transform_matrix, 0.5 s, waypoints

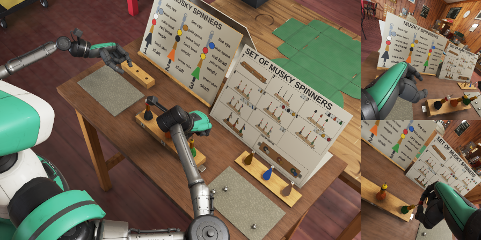R 522 -103 152, 1 0 -100, 100 1 1, 2, tips 18 34 106, 19 58 108, 7 44 64, -10 42 57, -22 41 53. L 542 257 178, 12 -86 -50, -99 -13 0, 14, tips 15 -27 124, 15 -68 126, 6 -43 74, -10 -40 66, -21 -39 60. Base. Camera -10 -590 1181, 42 43 -80, 72 -69 1
right matrix: -0.007 1.000 0.006 0.522 1.000 0.007 0.001 -0.103 0.001 0.006 -1.000 0.152; gripper: 0.002; thumb: 0.018 0.034 0.106; index: 0.019 0.058 0.108; middle: 0.007 0.044 0.064; ring: -0.010 0.042 0.057; little: -0.022 0.041 0.053
left matrix: 0.066 -0.991 0.116 0.542 -0.496 -0.133 -0.858 0.257 0.866 -0.001 -0.500 0.178; gripper: 0.014; thumb: 0.015 -0.027 0.124; index: 0.015 -0.068 0.126; middle: 0.006 -0.043 0.074; ring: -0.010 -0.040 0.066; little: -0.021 -0.039 0.060
base: 0.000 0.000 0.000

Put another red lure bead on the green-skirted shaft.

right matrix: -0.007 1.000 0.005 0.523 1.000 0.007 0.002 -0.103 0.002 0.005 -1.000 0.140; gripper: 0.000; thumb: 0.018 0.036 0.105; index: 0.018 0.054 0.106; middle: 0.006 0.045 0.064; ring: -0.011 0.042 0.057; little: -0.021 0.041 0.053
left matrix: 0.065 -0.991 0.118 0.542 -0.510 -0.134 -0.850 0.257 0.858 -0.005 -0.514 0.178; gripper: 0.015; thumb: 0.015 -0.026 0.124; index: 0.015 -0.067 0.126; little: -0.021 -0.039 0.059
